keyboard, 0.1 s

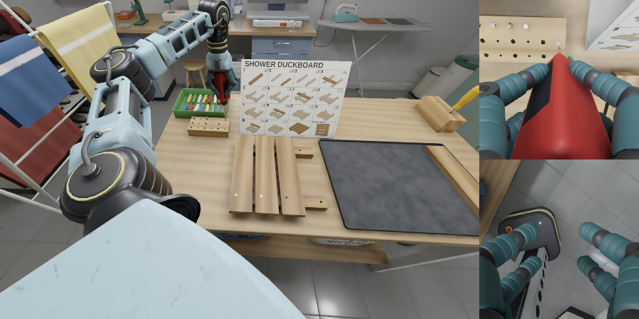R 463 403 -73, 0 100 1, 53 0 -84, 35, tips 18 -26 131, 19 26 131, -19 26 131, -19 -26 131. L -65 348 604, 2 100 -1, 100 -2 -5, 15, tips 22 15 129, 19 -16 130, -19 -15 129, -19 18 130. Base. Head 46 52. Camera 554, 0 78 62, 100 0 0

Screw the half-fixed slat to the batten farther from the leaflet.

R> x1 L> f3 x15
